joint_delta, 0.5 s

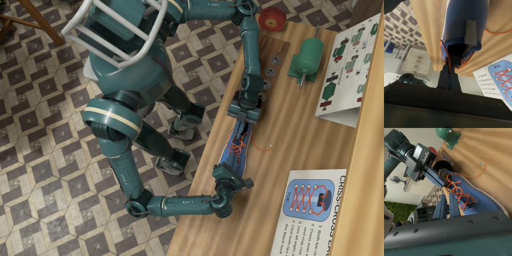R joints 24 38 -16 98 -76 87 -23, 430 -155 158, -6 89 -45, 74 -26 -62, 8. L joints 70 29 -84 101 -87 49 150, 418 -63 138, -5 -71 -71, 100 -7 0, 3. Torso joints 408. Base. Camera 471 -415 1252, -19 28 -94, 94 32 -10

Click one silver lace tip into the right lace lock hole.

R501500500499500500500501 L503497499497499506503497 B500500500
